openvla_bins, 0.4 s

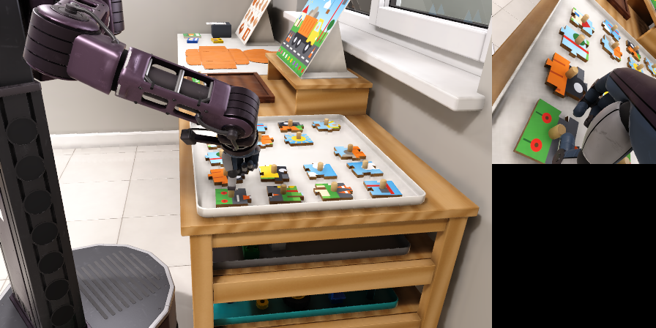R -24 38 811, -2 90 44, 7 -43 90, 12, tips 15 22 91, 14 57 92, 6 36 62, -8 34 55, -18 32 50. Base. Camera 1161, 2 -90 -43

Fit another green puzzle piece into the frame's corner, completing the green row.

127 134 131 126 128 128 37 128 129 128 128 127 128 128 128 128 128 128 128 128 128 128 128 128 128
